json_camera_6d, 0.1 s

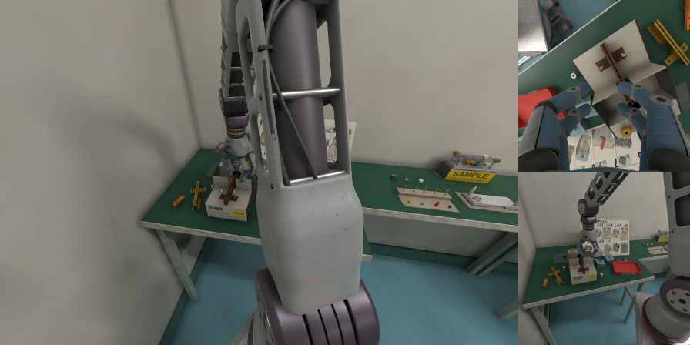R -68 2 700, 0 81 59, -78 -37 51, 40, tips 18 -28 147, 18 28 147, -18 28 146, -18 -27 146. Base. Head -50 37. Camera 1388, 0 -80 -60
{"arm": {"position": [-0.068, 0.002, 0.700], "rotation": [-0.627, 0.460, -0.628, -0.779, -0.369, 0.507], "gripper": 0.040, "thumb": [0.018, -0.028, 0.147], "index": [0.018, 0.028, 0.147], "middle": [-0.018, 0.028, 0.146], "ring": [-0.018, -0.027, 0.146]}, "base": [0.000, 0.000, 0.000], "head": [-0.881, 0.642]}

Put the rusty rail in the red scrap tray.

{"arm": {"position": [-0.097, 0.000, 0.723], "rotation": [-0.283, 0.570, -0.772, -0.959, -0.168, 0.227], "gripper": 0.040, "thumb": [0.018, -0.028, 0.147], "index": [0.018, 0.028, 0.147], "middle": [-0.018, 0.028, 0.146], "ring": [-0.018, -0.027, 0.146]}, "base": [0.000, 0.000, 0.000], "head": [-0.880, 0.642]}
